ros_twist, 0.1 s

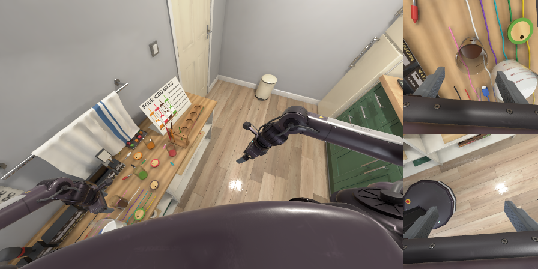R 388 -275 306, 20 16 -97, 64 -77 0, 110. L 319 433 134, 0 0 -100, -87 -50 0, 84. Base. Camera 126 -12 886, 57 -10 -82, -18 -98 0

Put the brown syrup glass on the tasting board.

right_twist: {linear: {x: 0.000, y: 0.000, z: 0.000}, angular: {x: 0.00, y: 0.00, z: 0.00}}
right_gripper: {position: 0.110}
left_twist: {linear: {x: 0.031, y: -0.043, z: -0.077}, angular: {x: 0.00, y: 0.00, z: 0.00}}
left_gripper: {position: 0.084}
cmd_vel: {linear: {x: 0.000, y: 0.000}, angular: {z: 0.00}}
